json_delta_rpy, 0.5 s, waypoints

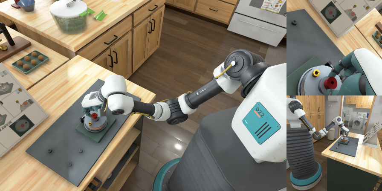R 528 -335 99, 0 0 -100, 87 -50 0, 8, tips 11 31 124, 20 62 126, 7 45 70, -10 42 62, -22 40 56. Camera 505 149 798, -24 -59 -77, -95 31 6

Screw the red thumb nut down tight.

{"arm": {"position": {"x": -0.5, "y": 0.4, "z": 0.2}, "grip": 0.16, "thumb": {"thumb_x": 6.6, "thumb_y": -6.0, "thumb_z": 0.1}, "index": {"index_x": -5.7, "index_y": 6.3, "index_z": -0.1}, "middle": {"middle_x": 0.0, "middle_y": -0.1, "middle_z": -0.8}, "ring": {"ring_x": -0.1, "ring_y": -0.1, "ring_z": -0.7}, "little": {"little_x": 0.6, "little_y": 0.1, "little_z": -0.9}}}
